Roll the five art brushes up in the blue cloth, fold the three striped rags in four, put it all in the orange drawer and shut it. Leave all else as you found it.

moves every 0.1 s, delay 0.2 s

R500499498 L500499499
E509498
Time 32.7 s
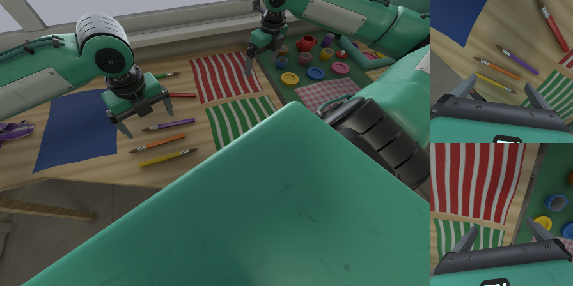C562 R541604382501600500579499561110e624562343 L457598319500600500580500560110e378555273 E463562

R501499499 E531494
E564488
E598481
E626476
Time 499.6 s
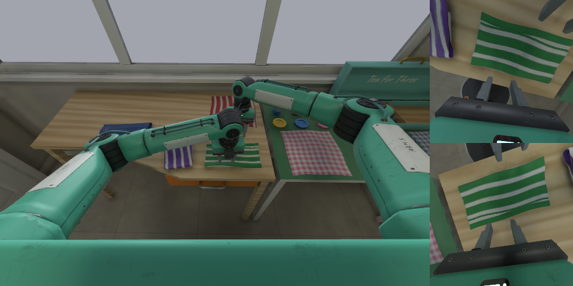C553 R525652377497596472400500509041e594579331 L513650345499600502600500507041e424605324 E500552

R491508492 L509508501501505499500
R492506493500498500500 L507507501501504500500
R494503495 L505505501501503500500
R496502497 L504503500
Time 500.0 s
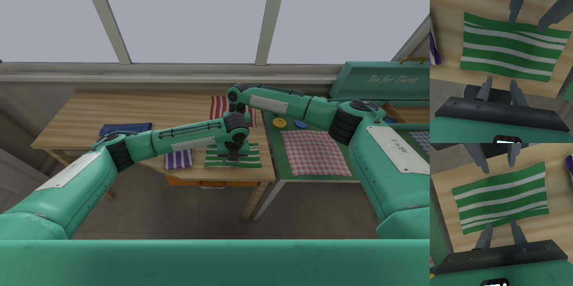C553 R521656374498596472400500506041e591582331 L517654346500600503600500498041e427606324 E500552

hold
L500500499500501500500
R500499499
hold
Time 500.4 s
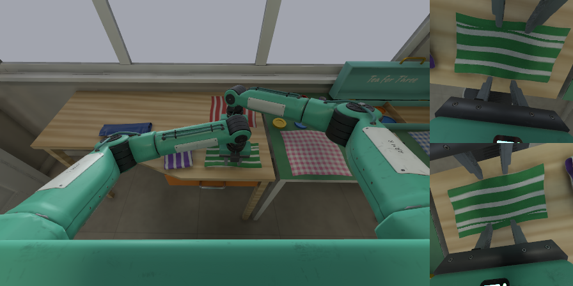C553 R520657373498596472400500505041e591582331 L518655346500600503600500496041e428606324 E500552

hold
R500501499 L500502500
R500504499 L500505500
R500507499 L500508500
R500508499 L499510500
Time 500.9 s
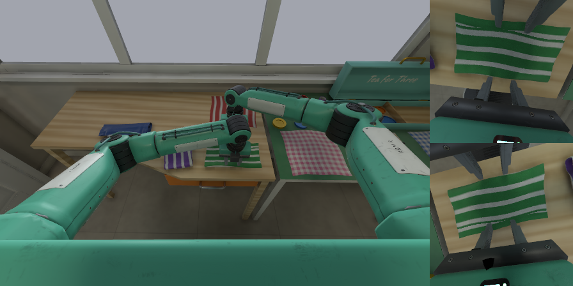C553 R520657373498596472400500505041e591583331 L518656347500600503600500495041e429607323 E500552

R500509498 L499511500
R500508498 L500510500
R500506499 L500507500
R500504499 L500505500500500500497
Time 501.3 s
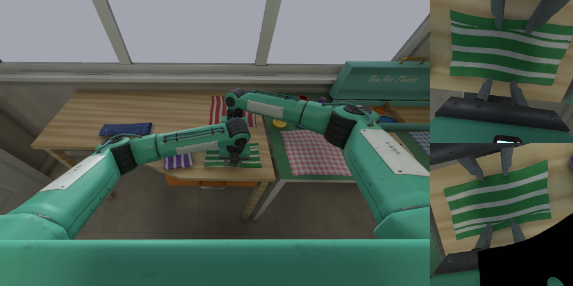C553 R520661373498596472400500505041e590585330 L518661347500600503600500495041e429609322 E500552

hold
L500500499500500499490
hold
L499499499501500500510
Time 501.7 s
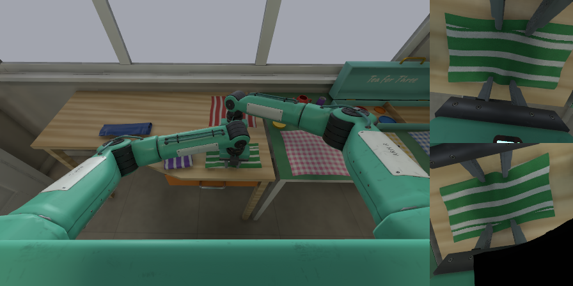C553 R520663373498596472400500505041e590586330 L518663347500600503600501495031e429609322 E500552

hold
hold
hold
R500500499 L500500499
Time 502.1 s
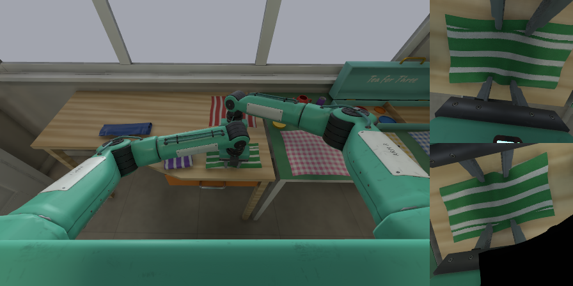C553 R520663373498596472400500505041e590586330 L518663347500600504600500495040e429609322 E500552

R500501499 L500501499
R499503498 L500503499
R499503498 L500503500
R499503498 L500503500
R500503498501499500497 L500503499
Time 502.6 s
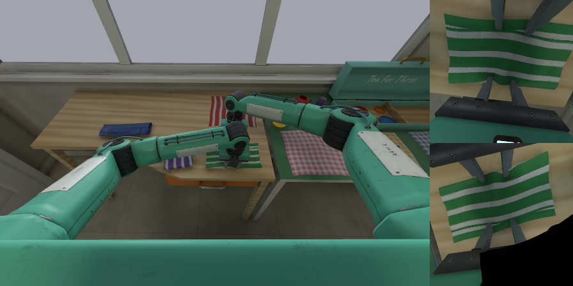C552 R520664373498596472400500505041e590586330 L519664347500600504600500495040e429610322 E500552

R500503498
R500503498500500500490
hold
R500503499499500499509
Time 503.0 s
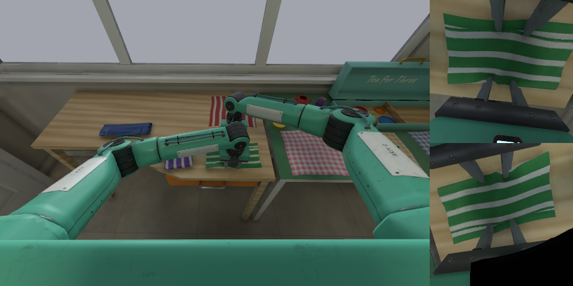C552 R520664373498596473400499504031e590586330 L519664348500600504600500495040e429610322 E500552

hold
R500503498500500500500
hold
hold
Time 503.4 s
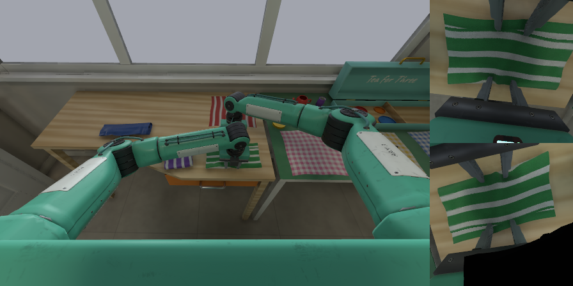C552 R520664373499596473400500504039e590586330 L519664348500600504600501495040e429610322 E500552

hold
R500503498500500499490 L499503499499500500490
hold
R501503499 L500502499
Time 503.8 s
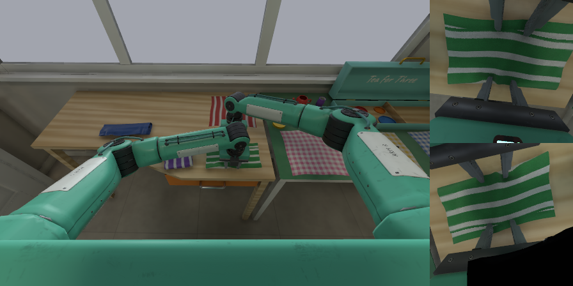C552 R520664373498596473400500505030e590586330 L519664348500600504600501495036e429610322 E500552

hold
R501503499499500500490 L500502500500500499490
hold
L499503499500500500497
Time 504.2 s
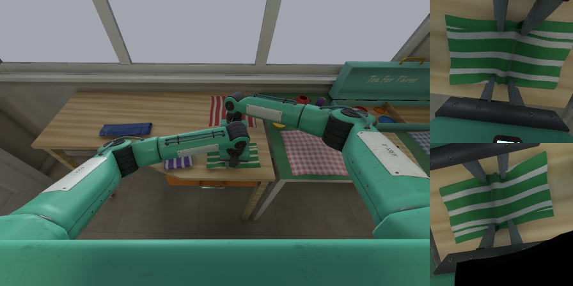C552 R520664373498596473400500505020e590586330 L519664348500600503600500495021e429610322 E500552

hold
R501503498500500500490 L500503499500500500491
hold
R500503499500500500497 L500502499
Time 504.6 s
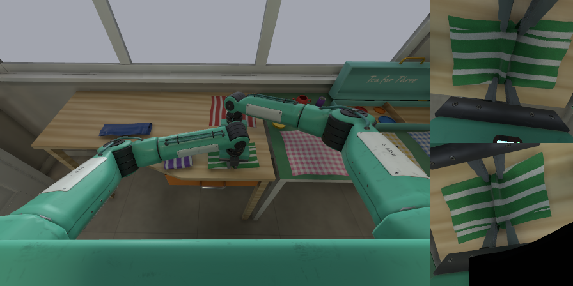C552 R520664373498596472400499504011e590586330 L519664348500600504600500495011e429610322 E500552

hold
L500503499500500500495
L499503499500500500495
hold
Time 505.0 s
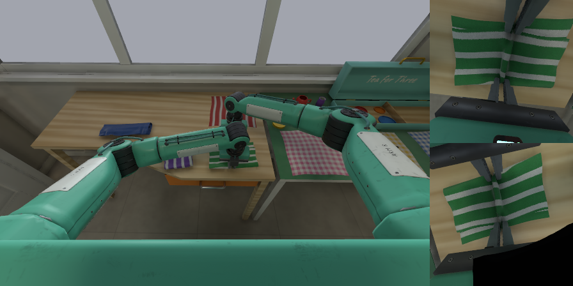C552 R520664373498596472400499504007e590586330 L519664348500600504600500495005e429610322 E500552

hold
R500503499500500500495
hold
hold
